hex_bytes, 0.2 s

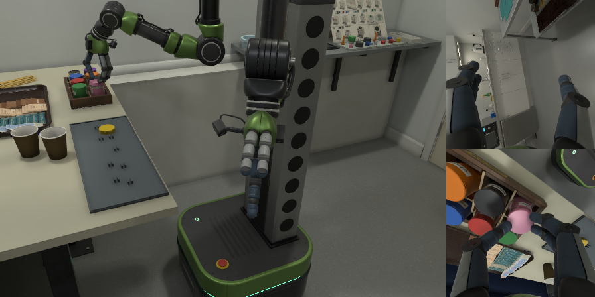R -445 458 1306, -10 99 -12, 87 3 -49, 29, tips 0 -23 145, 12 23 147, -12 24 147. L 58 354 486, -14 46 -88, 7 89 45, 126, tips 0 75 145, 12 -74 147, -12 -74 147. Base. Camera 1306, 1 50 87, 100 -3 0

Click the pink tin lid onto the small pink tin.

7E97F68167EC8C77FEE21800800800800800800800800800800800800800800800000800800800800800800800800800800800800
